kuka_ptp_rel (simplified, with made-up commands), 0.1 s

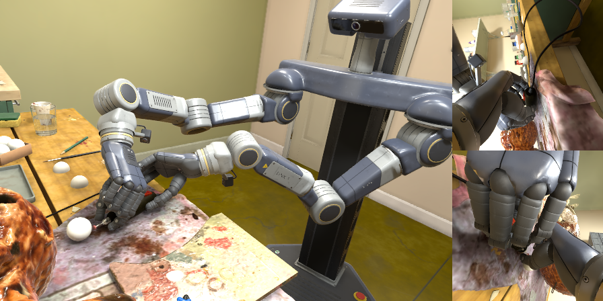R joints 24 88 -55 35 90 -77 -102, 727 -205 822, 57 -6 -82, -8 99 -12, 9, tips 15 30 124, 15 64 125, 6 43 73, -10 39 64, -21 38 57. L joints -44 56 11 65 -2 -49 -70, 639 -211 822, 85 -1 -52, -8 99 -15, 29, tips 14 -26 124, 21 -71 125, 3 -69 125, -12 -66 122, -28 -68 109. Torso joints 322. Camera 991 232 1175, -76 -53 -38, -60 79 10

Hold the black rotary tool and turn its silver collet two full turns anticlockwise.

R: PTP_REL {A1 -2.25, A2 1.77, A3 -4.09, A4 0.56, A5 -4.31, A6 -0.79, A7 2.07}
R: GRIP(8.7)
R: SET_middle({middle_x 0.3, middle_y -0.1, middle_z 1.1})
R: SET_ring({ring_x 0.1, ring_y 0.6, ring_z 1.0})
R: SET_little({little_x -0.5, little_y 0.1, little_z 1.0})
L: PTP_REL {A1 -0.01, A2 0.05, A3 -0.01, A4 -0.05, A5 -0.03, A6 -0.01, A7 0.02}
L: GRIP(14.0)
